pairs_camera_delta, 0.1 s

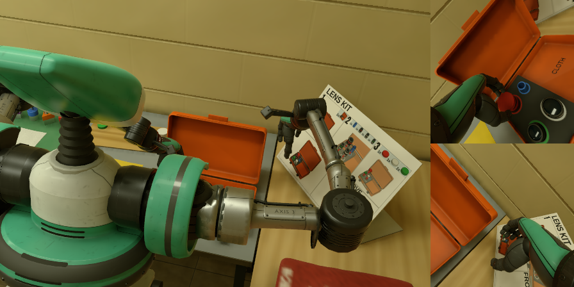R 201 7 1270, -5 80 60, -5 -61 79, 60, tips 15 9 125, 21 84 125, 4 84 125, -12 85 122, -27 87 109. L -135 81 1320, -5 80 60, -62 45 -65, 40, tips 15 -20 124, 23 -75 125, 6 -74 125, -10 -43 56, -22 -42 51. Base. Camera 950, 5 -79 -60

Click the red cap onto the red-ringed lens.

R: position x=+0 y=+0 z=+0 grip=+1 thumb thumb_x=+0 thumb_y=+0 thumb_z=+0 index index_x=+0 index_y=+0 index_z=+0 middle middle_x=+0 middle_y=+0 middle_z=+0 ring ring_x=+0 ring_y=+0 ring_z=+0 little little_x=-1 little_y=+0 little_z=-1 | L: position x=+0 y=+6 z=+5 grip=-15 thumb thumb_x=+3 thumb_y=-26 thumb_z=-7 index index_x=-2 index_y=+13 index_z=-3 middle middle_x=+0 middle_y=+12 middle_z=-4 ring ring_x=+0 ring_y=+0 ring_z=+0 little little_x=+1 little_y=+1 little_z=+1 | base forward=+0 left=+0 turn_left=+0.0
